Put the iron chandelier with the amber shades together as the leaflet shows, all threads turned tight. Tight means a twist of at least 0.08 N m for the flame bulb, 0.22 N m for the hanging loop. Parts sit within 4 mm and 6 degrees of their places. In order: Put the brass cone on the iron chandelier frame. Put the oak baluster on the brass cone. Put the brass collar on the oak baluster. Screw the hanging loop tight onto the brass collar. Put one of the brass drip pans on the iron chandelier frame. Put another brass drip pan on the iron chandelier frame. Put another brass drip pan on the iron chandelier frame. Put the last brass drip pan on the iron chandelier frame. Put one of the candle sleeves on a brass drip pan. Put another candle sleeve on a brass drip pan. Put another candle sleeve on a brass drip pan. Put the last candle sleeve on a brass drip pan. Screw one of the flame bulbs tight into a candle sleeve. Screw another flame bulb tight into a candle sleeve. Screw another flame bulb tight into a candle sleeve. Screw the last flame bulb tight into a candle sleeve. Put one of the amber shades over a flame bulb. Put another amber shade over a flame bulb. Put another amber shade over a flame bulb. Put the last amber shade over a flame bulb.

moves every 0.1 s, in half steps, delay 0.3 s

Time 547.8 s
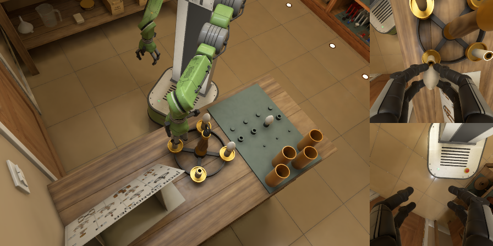C561 R475830542500600500592500461070t518457647i518543647m482543647r482457647e497726603 L514756382499600500546500411008t519511646i518487646m482486647r482514646e544695454

L500508502
L500510504
L500512502
L500508502
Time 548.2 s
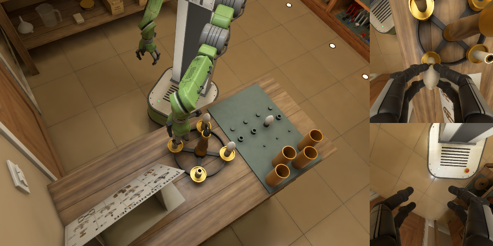C561 R475830542500600500592500461070t518457647i518543647m482543647r482457647e497726603 L515757382498600500546501411008t519511646i518487646m482486647r482514646e545696454

L502498502
hold
hold
hold
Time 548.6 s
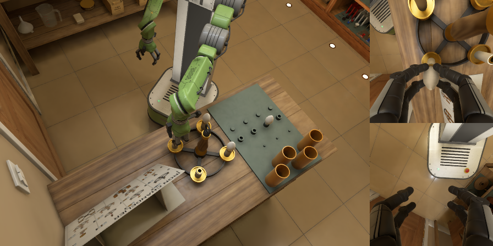C561 R475830542499600500592500461070t518457647i518543647m482543647r482457647e497726603 L515759383498600500546501411007t519510646i518487646m482486647r482514646e545696454

hold
hold
L500500500500542500500
L500500500500584500500t499494497i500509497m500513495r500489496
L500500500500602500500t499493497i500510496r500488495
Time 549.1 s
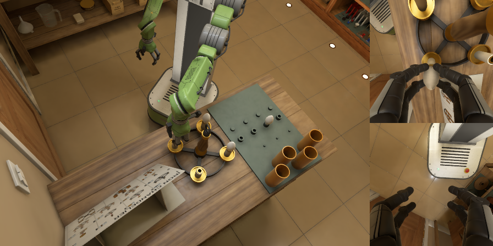C561 R475830542500600500592500461070t518457647i518543647m482543647r482457647e497726603 L515759383498600500546501411007t519510646i518487646m482486647r482514646e545697454

L500500500500602500500t499492497i500512496m500515494r500486495
L500500500500602500500
L500500500500602500500
L500500500500602500500i500511495
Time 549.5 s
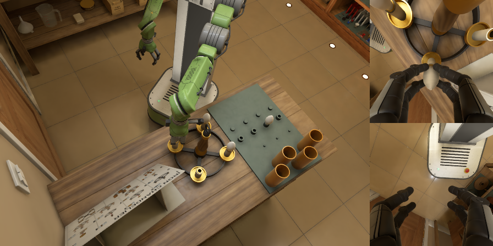C561 R475830542499600500592500461070t518457647i518543647m482543647r482457647e497726603 L515759382498600501498501400007t519510646i518487646m482486647r482513646e545694453

L500500502500602502500
L500500502500602502500
L502500502500602500500
L500500502500602500500
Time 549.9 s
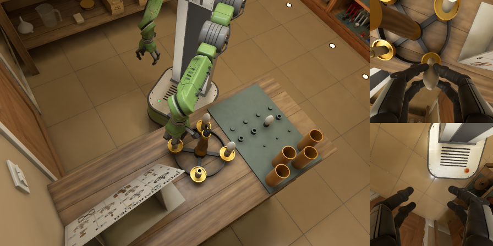C561 R475830542500600500592500461070t518457647i518543647m482543647r482457647e497726603 L515759382499600502436502423006t519510646i518488646m482486647r482513646e544691452

L500500502500602500500
L502500502498602500500e498500502
L502500502500602500500
L502500502500602500500
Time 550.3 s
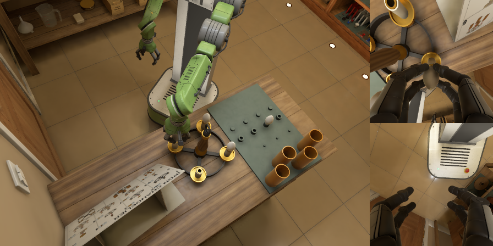C561 R475830542500600500592500461070t518457647i518543647m482543647r482457647e497726603 L515759382501600503400501498006t519510646i518488645m482486647r482513646e543688452

L500500502500594500500
L502500502500560500500t499497498i500506498m500509496r500492497
L502500500500524502500t499506500i500496500m500499499r500502499
L502498500t499512501i500490501m500492500r500509500
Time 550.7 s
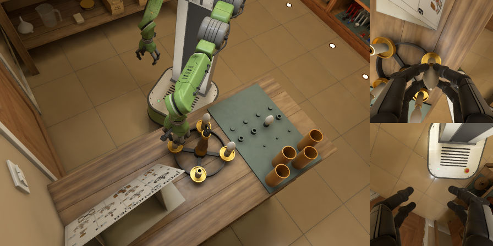C561 R475830542500600500592500461070t518457647i518543647m482543647r482457647e497726603 L515760383503600501426501568006t519510646i518488645m482486647r482513646e543686452

L502498502498492504500t500512500i500489501m500490500r500509500
L502498502498454504500t500511501i500491502m500490501r500509501
L502498504500416502500t500504500i500496500m500496500r500504500
L502496502500400500500t500500501i500499500r500501500
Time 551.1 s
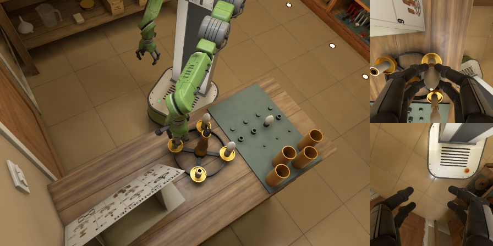C561 R475830542500600500592500461070t518457647i518543647m482543647r482457647e497726603 L515760382502600500448501585014t519515646i518485645m482484646r482516646e543686453

L500498502500398500500t500498500m500501500r500499500
L500498502500398500500
L502498502500396500500
L502498502500396500500
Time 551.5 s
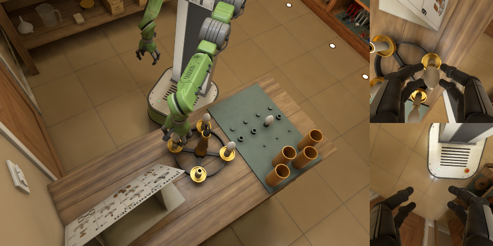C561 R475830542499600500592500461070t518457647i518543647m482543647r482457647e497726603 L515759382500600500417500556032t518525647i518477647m482476647r482524646e544689453

L500498504500396500500
L500498502500396500500
L500500502500398500500
L502498502500398498500
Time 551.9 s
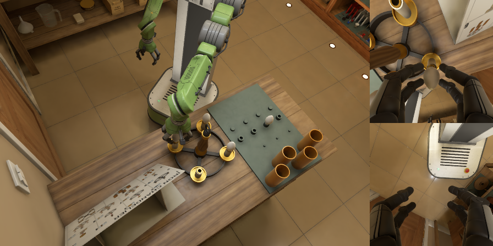C561 R475830542500600500592500461070t518457647i518543647m482543647r482457647e497726603 L515759382500600501404500474030t519523647i518477646m482477647r482523646e544692453

L502498502500396500500
L500498502500396500500
L500500504500398500500
L500498502500398500500
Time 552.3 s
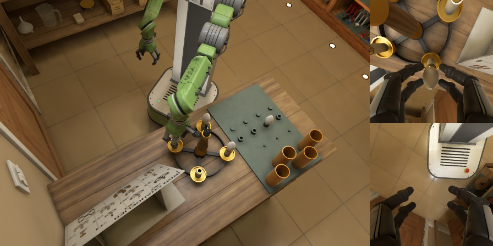C561 R475830542499600500592500461070t518457647i518543647m482543647r482457647e497726603 L515759382500600501449501414030t519523647i518477646m482477647r482523646e544694453

L502498502500396500500
L502498502500396500500
L500498502500398500500
L500498502500398500500
